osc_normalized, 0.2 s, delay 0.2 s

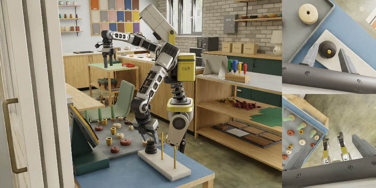R 465 -23 1183, 0 0 -100, 0 -100 0, 110. L 76 591 910, -16 -39 -91, -93 38 0, 50. Base. Camera -126 1788 1417, 19 -95 -23, -98 -19 -3

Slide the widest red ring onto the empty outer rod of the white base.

[0.000, 0.000, 0.000, 0.000, 0.000, 0.000, -1.00, 0.126, -0.095, 0.126, -0.006, -0.012, -0.001, -0.37, 0.000, 0.000, 0.000]
